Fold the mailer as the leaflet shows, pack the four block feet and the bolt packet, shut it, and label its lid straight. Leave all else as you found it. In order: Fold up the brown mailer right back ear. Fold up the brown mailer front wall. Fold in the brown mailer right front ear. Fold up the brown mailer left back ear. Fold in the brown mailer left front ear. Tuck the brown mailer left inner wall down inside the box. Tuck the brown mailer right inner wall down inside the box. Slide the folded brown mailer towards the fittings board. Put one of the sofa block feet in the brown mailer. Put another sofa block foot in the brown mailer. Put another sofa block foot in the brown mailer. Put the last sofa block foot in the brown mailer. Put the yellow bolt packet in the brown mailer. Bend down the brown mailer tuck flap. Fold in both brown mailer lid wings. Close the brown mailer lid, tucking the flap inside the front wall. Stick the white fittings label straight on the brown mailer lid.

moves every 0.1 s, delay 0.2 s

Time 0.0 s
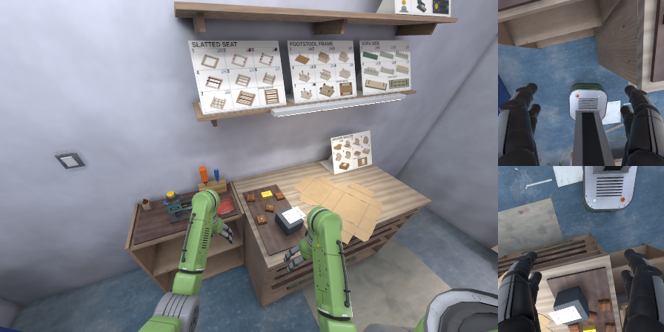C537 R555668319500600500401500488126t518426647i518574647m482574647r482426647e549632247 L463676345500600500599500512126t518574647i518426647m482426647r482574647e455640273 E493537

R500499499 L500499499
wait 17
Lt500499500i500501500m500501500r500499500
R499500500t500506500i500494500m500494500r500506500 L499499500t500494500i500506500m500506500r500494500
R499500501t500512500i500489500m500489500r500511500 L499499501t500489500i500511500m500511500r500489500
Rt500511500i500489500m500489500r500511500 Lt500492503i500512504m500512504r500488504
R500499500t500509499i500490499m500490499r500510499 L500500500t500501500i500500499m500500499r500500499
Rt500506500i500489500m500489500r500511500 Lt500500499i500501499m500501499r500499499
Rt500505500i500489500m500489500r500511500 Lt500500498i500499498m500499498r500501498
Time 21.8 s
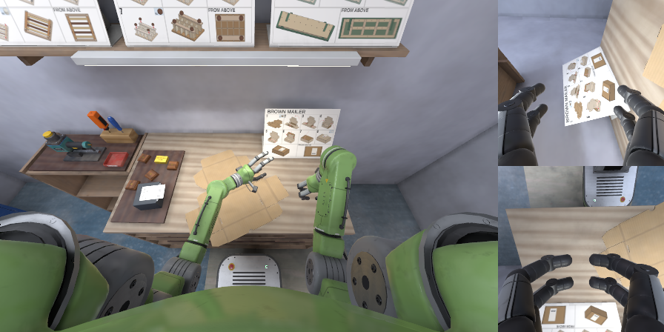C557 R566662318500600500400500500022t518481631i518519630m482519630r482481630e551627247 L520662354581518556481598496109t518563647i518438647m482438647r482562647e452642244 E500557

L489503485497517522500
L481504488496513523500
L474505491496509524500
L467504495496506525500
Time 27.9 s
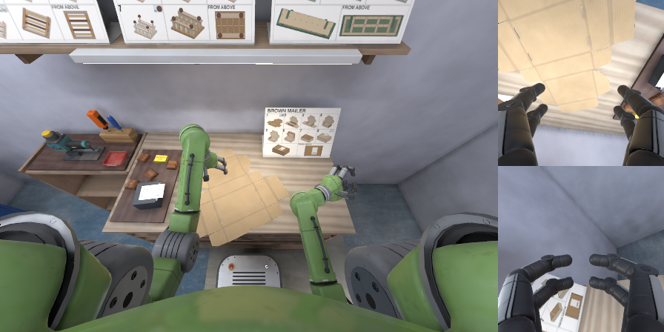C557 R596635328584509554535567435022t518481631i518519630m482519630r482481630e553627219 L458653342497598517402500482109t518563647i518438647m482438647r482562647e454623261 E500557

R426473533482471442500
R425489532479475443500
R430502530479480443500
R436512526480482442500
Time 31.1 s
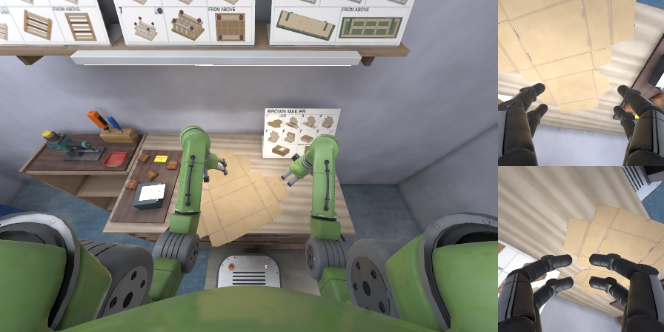C557 R547659339481597515430497429022t518481631i518519630m482519630r482481630e552622256 L458655342497598517402500482109t518563647i518438647m482438647r482562647e454624260 E500557

R509494498499492497500e502495507
R507495498499494498500e501495506
R505496499499496498500
R503498499500497498500
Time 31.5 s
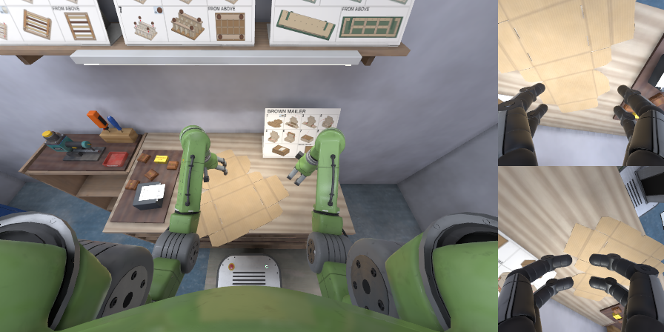C557 R552655338484598511440499420022t518481631i518519630m482519630r482481630e553620259 L458654341497598517402500482109t518563647i518438647m482438647r482562647e454624260 E500557

R502500498500498499500
hold
hold
hold
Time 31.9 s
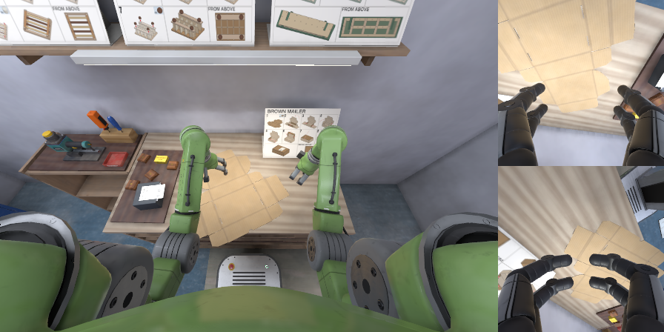C557 R553654338486599510443500418022t518481631i518519630m482519630r482481630e553620260 L458654341497598517402500482109t518563647i518438647m482438647r482562647e454624260 E500557

hold
hold
R499502500
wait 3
R486502499 L500502499
R472504498 L500504499
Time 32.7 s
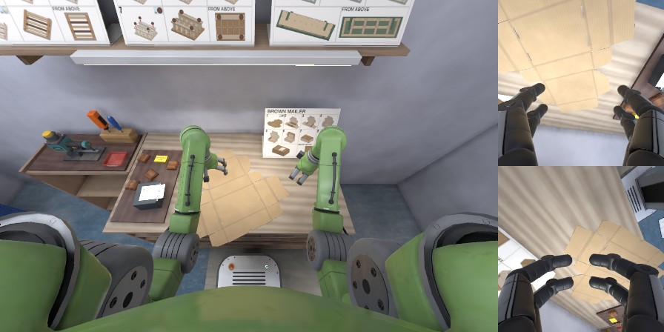C557 R553654338486599510443500418022t518481631i518519630m482519630r482481630e553620260 L458654341497598517402500482109t518563647i518438647m482438647r482562647e454624260 E500557

R466505498 L499504499
R468504499 L499504499
R481502499
R494501499
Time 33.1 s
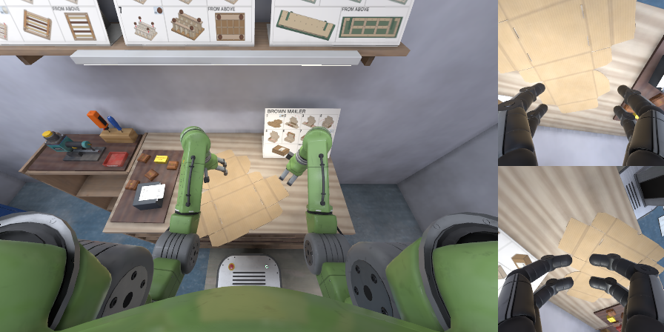C557 R542656338486599510443500418022t518481631i518519630m482519630r482481630e551620259 L458655342497598517402500482109t518563647i518438647m482438647r482562647e453624260 E500557

hold
hold
hold
R500501499
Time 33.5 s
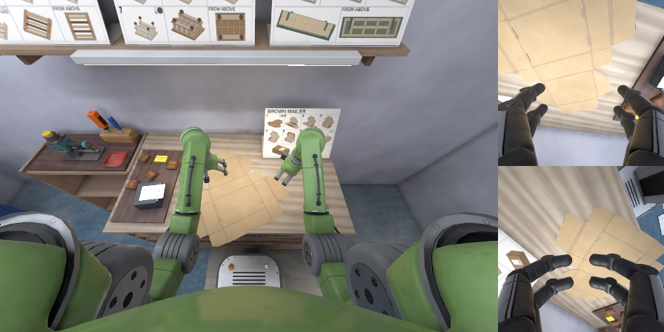C557 R538656338486599510443500418022t518481631i518519630m482519630r482481630e550620259 L458656342497598517402500482109t518563647i518438647m482438647r482562647e454624260 E500557

R500503499 L499503499
R500509499e500508502 L499509499e500508502
R500516499e500516502 L500516499e500516503
R500523499e500521501 L500522499e500521502
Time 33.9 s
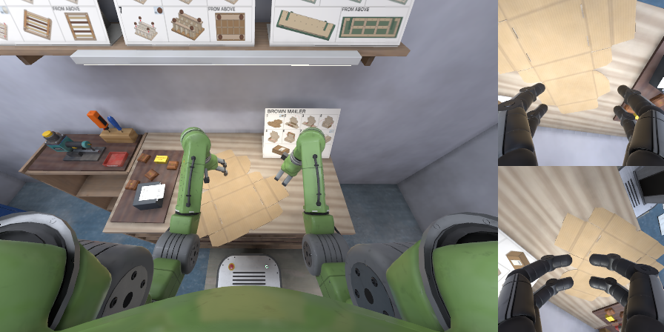C557 R539656338486599510443500418022t518481631i518519630m482519630r482481630e550620259 L458656342497598517402500482109t518563647i518438647m482438647r482562647e454624260 E500557

R500527500e500522500 L500526500e500523501
R500530499e500524500 L500530499e500524500
R500526499e500522500 L500526499e500521501
R500522499e500519501 L500522499e500519502
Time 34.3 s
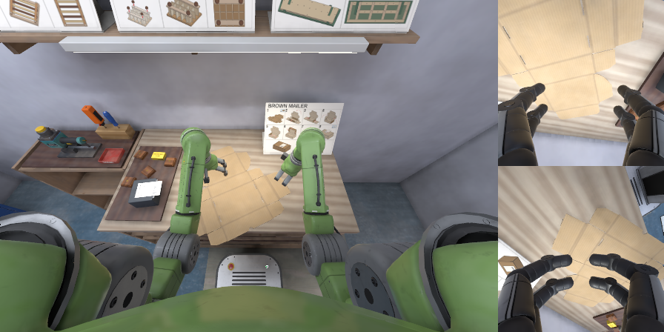C557 R539657338486599510443500418022t518481631i518519630m482519630r482481630e550620259 L458657342497598517402500482109t518563647i518438647m482438647r482562647e453624260 E500557

R500520499e500518501 L500521499e500518502
R500518499e500517501 L500518499e500517502
R499511499e500512502 L500511499e500512503
hold
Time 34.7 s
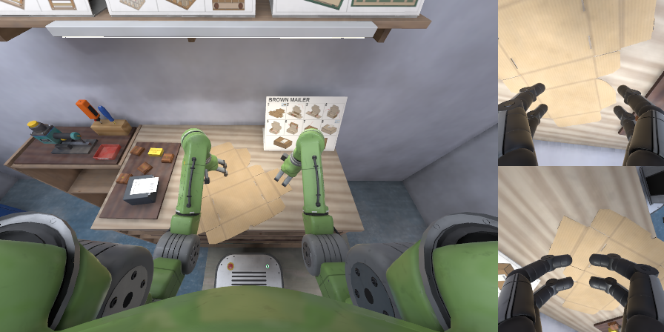C557 R539657338486599510443500418022t518481631i518519630m482519630r482481630e550621259 L458658341497599517402500482109t518563647i518438647m482438647r482562647e454625259 E500557

hold
hold
hold
hold
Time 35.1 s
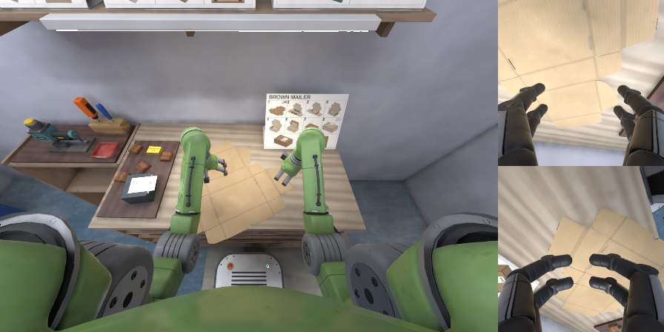C557 R538656338486598510443500418022t518481631i518519630m482519630r482481630e550621259 L458656341497598517402500482109t518563647i518438647m482438647r482562647e454625260 E500557

R489510519496507501500 L511517493497495499500
R478518538492515502500 L522533486494490498500
R474520546490519502500 L526539484493488498500
R473520546490519501500 L526539483493488497500
R472520544491519501500 L525538482493488497500
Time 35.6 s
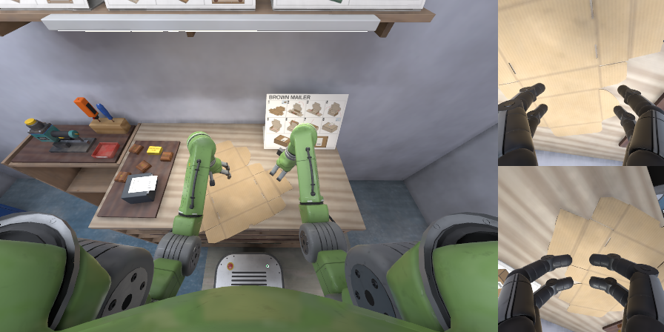C557 R534660347485599505435494425022t518481631i518519630m482519630r482481630e549620270 L463663339497599513403500475109t518563647i518438647m482438647r482562647e454627259 E500557

R474520541492518502500 L523537483493489497500
R479523533494515502500 L514533489496493498500
R486527523497511501500 L505529496
R493530511 L501520499
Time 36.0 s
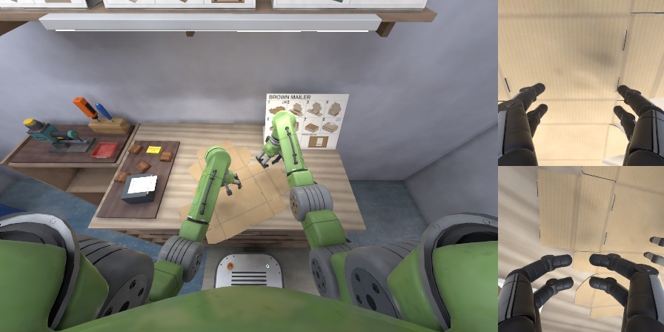C557 R522669365483598492417482448022t518481631i518519630m482519630r482481630e543612293 L474680331499600501410500457109t518563647i518438647m482438647r482562647e456629256 E500557

R498529503 L500511498
R500522499 L500506498
R501513499 L500504499
Li500499500
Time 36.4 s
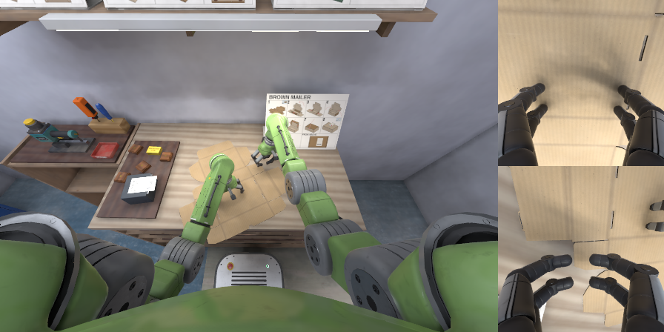C557 R518681371482598490412479457022t518481631i518519630m482519630r482481630e541611301 L476688330500600500410500456109t518563647i518438647m482438647r482563647e456631255 E500557

R500503500
hold
hold
hold
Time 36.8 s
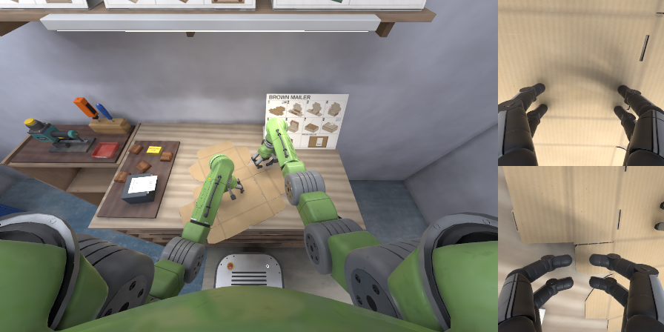C557 R518685372481598491412479456022t518481631i518519630m482519630r482481630e541613302 L476689331500600501410500456109t518563647i518438647m482438647r482563647e456631256 E500557

L499507499
L499509499i500498500
L499510498
hold
hold
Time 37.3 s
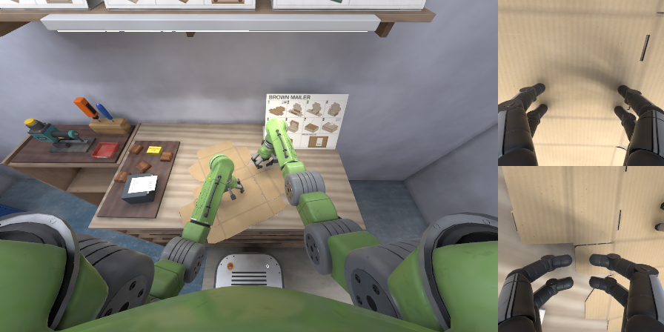C557 R518685372481598492412480456022t518481631i518519630m482519630r482481630e541613302 L476689331500600501410501456109t518563647i518438647m482438647r482563646e455632256 E500557

R499509501499501500500 L499511498t500499500
R499516501 L499513498i500497500
R499519502 L499514498m500499500
R498518501499500501500 L499515498
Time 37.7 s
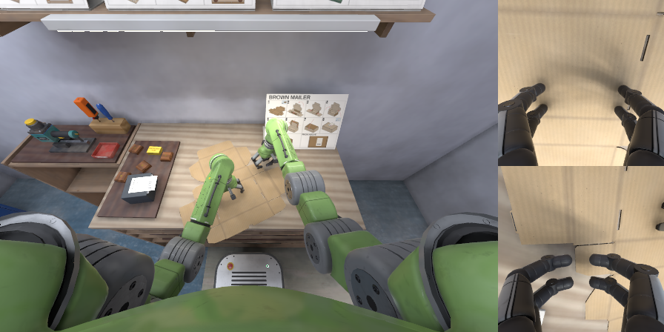C557 R518686372481598491412479457022t518481631i518519630m482519630r482481630e541613303 L476689331500600501410501456110t518564646i518438647m482438647r482564646e456632257 E500557

R492511499498500504500 Li500496500
R488504497497500508500 Lt500498501r500498502
R491502497496500509500 Lt500497501i500495500
R495502498495501510500 Li500495499r500497502
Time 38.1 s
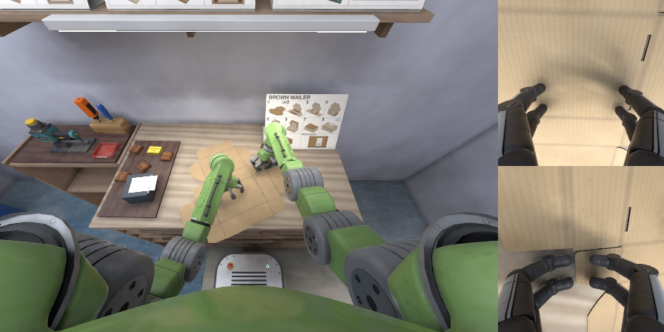C557 R516692372479597489413476458022t518481630i518519630m482519630r482481630e541613306 L476689332501600501410501456110t518564646i518439647m482437647r482564646e456632257 E500557

R497502499495501511500r500503499 L498516498i500494499
R498502499496500512500t500504499r500504499 Lt500496501i500493499r500496502
R498502499498500514500t500505499r500505499 Lr500495502
R497501498499499516500 Li500492500
